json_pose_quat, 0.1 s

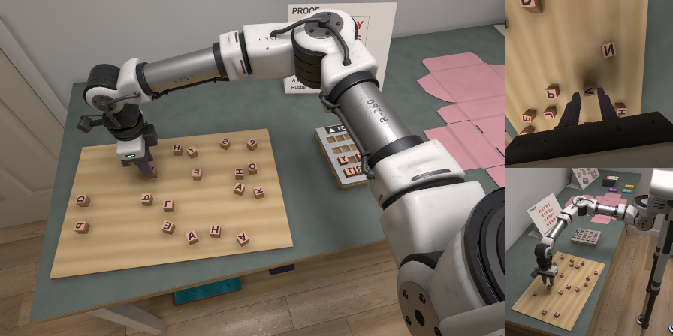R 683 356 56, 0 0 -100, 100 -5 0, 31. Base. Camera 244 208 612, 55 -13 -83, -24 -97 0
{"arm": {"position": [0.683, 0.356, 0.056], "rotation": [0.000, -0.725, -0.689, 0.000], "gripper": 0.031}, "base": [0.000, 0.000, 0.000]}

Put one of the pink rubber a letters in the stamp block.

{"arm": {"position": [0.683, 0.355, 0.045]}}
